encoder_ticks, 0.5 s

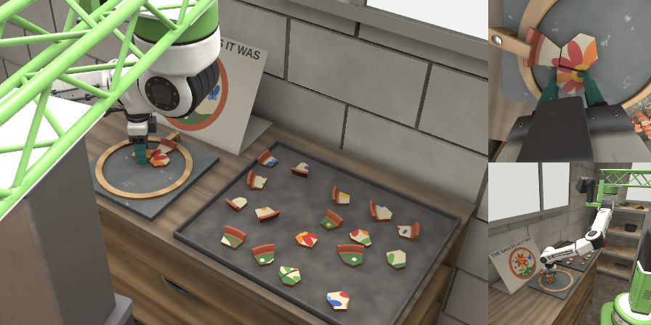R joints -87 70 113 80 -72 -66 66, 675 309 882, 0 0 -100, -92 -40 0, 50. Torso joints 593. Base. Camera -504 -438 1970, 72 27 -63, 36 -93 1
1054,2843,3328,2962,1228,1302,2794,50,593,0,0,2048

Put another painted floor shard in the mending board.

1054,2843,3328,2959,1227,1302,2796,65,593,0,0,2048
